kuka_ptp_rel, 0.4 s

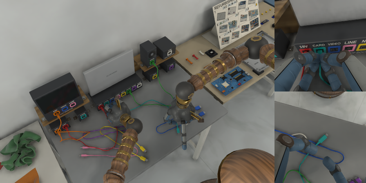R joints 25 73 -102 115 70 -86 32, 512 31 70, 0 0 -100, 51 86 0, 24, tips 0 -21 163, 146 0 157, 0 22 162, -146 0 157. L joints 60 57 -110 101 -11 -52 -150, 836 272 42, 89 4 -45, 31 -78 54, 3, tips 0 11 177, 8 0 177, 2 -12 178, -11 2 178. Torso joints 351. Base. Camera 87 520 1184, 52 -31 -80, -56 -83 -5

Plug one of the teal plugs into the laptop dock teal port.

R: PTP_REL {A1 -0.24, A2 -0.22, A3 -0.45, A4 0.02, A5 -0.62, A6 0.18, A7 0.17}
R: GRIP(23.4)
L: PTP_REL {A1 -0.44, A2 0.97, A3 -0.07, A4 0.11, A5 1.57, A6 -0.32, A7 -0.11}
L: GRIP(0.0)
